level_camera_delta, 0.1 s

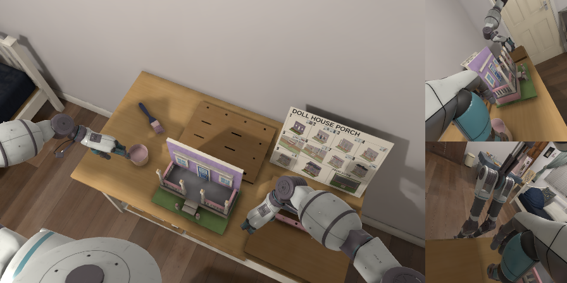R 170 1313 302, -1 100 1, -88 -1 -48, 30, tips 21 33 153, 34 83 155, 9 83 154. L -393 1267 569, 26 97 -2, -96 26 9, 46, tips 21 -12 153, 21 -103 154, 9 -54 93. Base. Camera 1441, 0 89 45, 100 0 0

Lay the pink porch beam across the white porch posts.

R550512507499481498496t500503499i500498500m500498500 L500500500500500500501i500500500m500500499 B500500500
